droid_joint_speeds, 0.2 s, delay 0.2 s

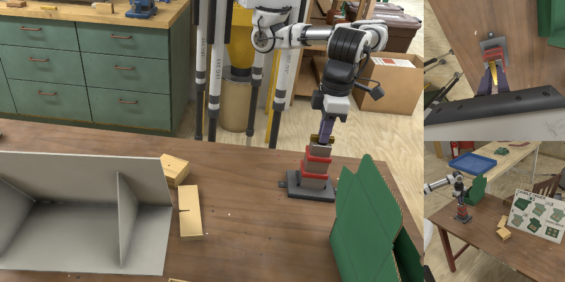R joints -34 104 82 83 78 101 -119, 794 -85 171, -1 2 -100, 92 -39 -2, 12. Torso joints 609. Base. Camera 1378 -547 609, -79 24 -56, 26 96 5

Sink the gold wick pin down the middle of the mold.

[0.00, 0.00, 0.00, 0.00, 0.00, 0.00, 0.00, 0.72, 0.000, 0.000, 0.000, 0.00]
